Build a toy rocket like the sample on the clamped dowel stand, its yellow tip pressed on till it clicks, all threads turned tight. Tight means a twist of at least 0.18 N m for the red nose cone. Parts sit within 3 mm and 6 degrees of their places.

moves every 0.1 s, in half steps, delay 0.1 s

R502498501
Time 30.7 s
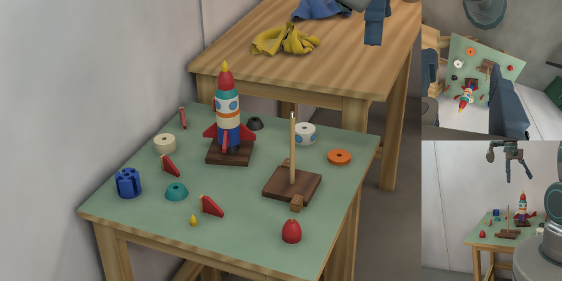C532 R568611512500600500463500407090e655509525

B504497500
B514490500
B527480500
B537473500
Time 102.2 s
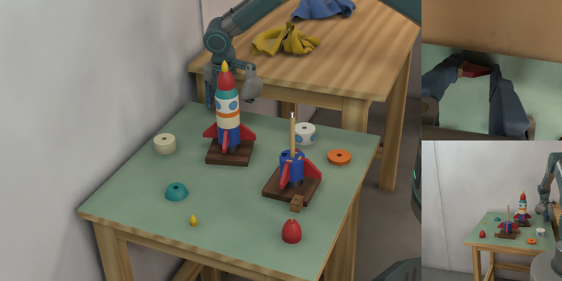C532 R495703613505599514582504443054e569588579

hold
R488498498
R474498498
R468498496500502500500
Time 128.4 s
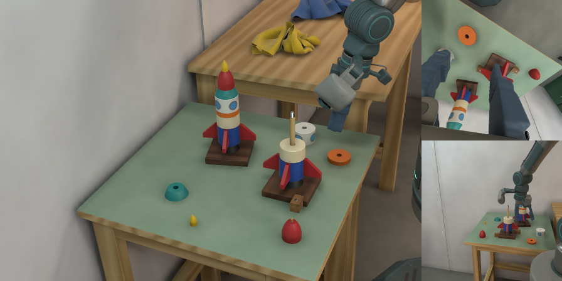C532 R555670529480598500476495403075e636542547

R532564547494472477500
R527572546495474479500
R519556533499484486500
R513534518499492493500
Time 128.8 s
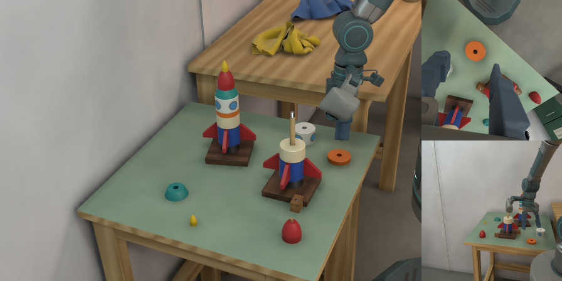C532 R561683539496600493494493400075e623545549

R508512506
hold
hold
R500508500
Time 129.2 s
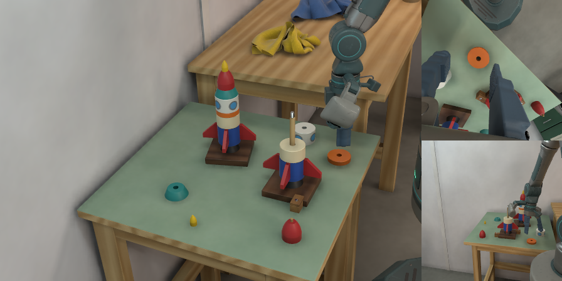C532 R563688541500600493497493400075e618546549

R497520501
R499534502
R500540500
R503544499
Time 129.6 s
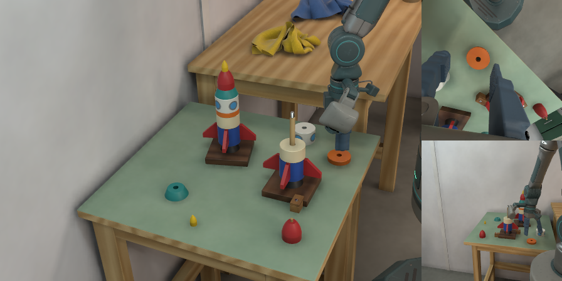C532 R562692541500600493497493400075e614548549

R503540499
R504532502
R503524504502500501486
R502514505
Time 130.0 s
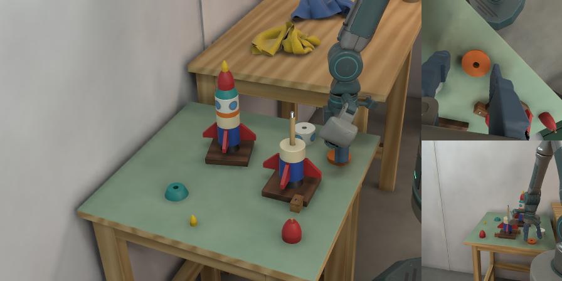C532 R562701541500600493497493400075e605551548

R502506505
hold
hold
hold
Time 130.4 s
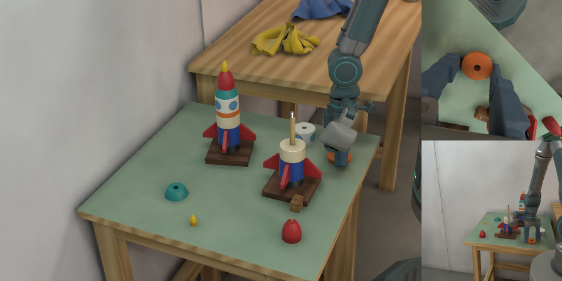C532 R562703542500600494497494400061e603553548

R502498501499500502490
hold
hold
hold
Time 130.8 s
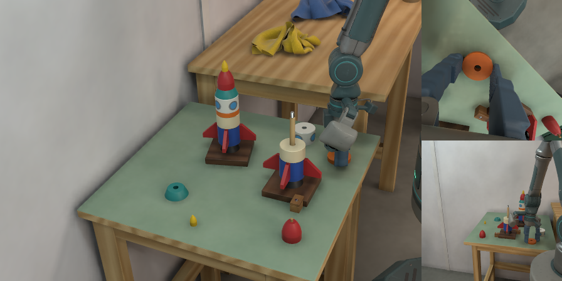C532 R562703542499600493497493400056e603552549

R503498499500500500493
R503498499500500500504
hold
hold
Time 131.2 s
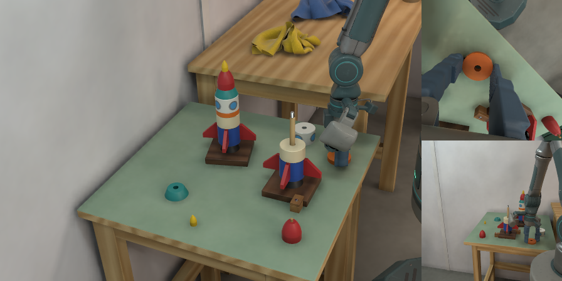C532 R562703542499600493497493400055e603552548

hold
hold
hold
R500468500
R498432499
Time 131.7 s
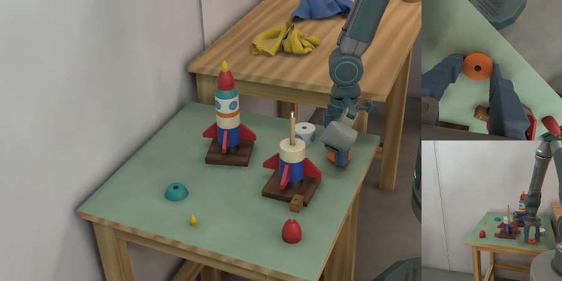C532 R562703542500600493497493400055e603552548

R496398495
R490382493
R481374485
R475374480499500497500
